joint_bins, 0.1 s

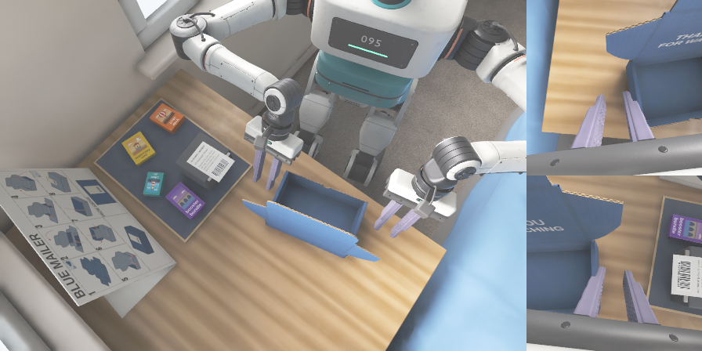R joints 97 33 -84 107 -105 93 -96, 517 -121 124, 40 -3 -92, -18 -98 -4, 30. L joints 100 50 -84 108 -94 86 -121, 514 199 140, 34 -9 -94, -1 -100 9, 29. Torso joints 239. Base. Camera 778 39 932, -31 -19 -93, -42 91 -5

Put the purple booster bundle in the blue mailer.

129 132 130 129 132 132 138 140 129 134 132 121 139 133 115 0 128 128 128 128
